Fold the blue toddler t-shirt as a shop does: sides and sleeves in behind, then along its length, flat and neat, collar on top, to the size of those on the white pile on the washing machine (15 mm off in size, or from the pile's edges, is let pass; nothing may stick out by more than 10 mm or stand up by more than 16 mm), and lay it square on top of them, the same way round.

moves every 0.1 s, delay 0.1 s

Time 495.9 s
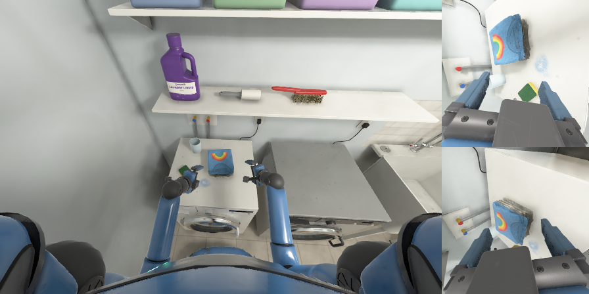C550 R540678362473571566527571435094e554651245 L470672348528571565472571435094e445650233

hold
hold
hold
hold
hold
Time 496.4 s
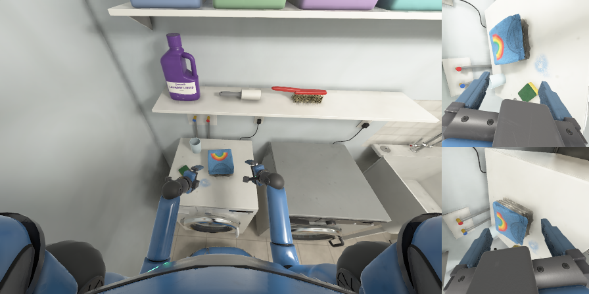C550 R540678362473571566527571435094e554651245 L470672349528571565472571435094e445650233

L500500500
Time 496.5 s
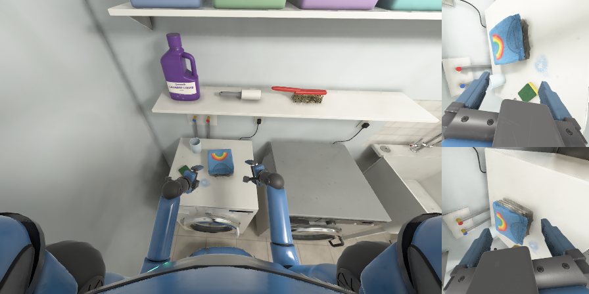C550 R540678362473571566527571435094e554651245 L470672348528571565472571435094e445650233

done
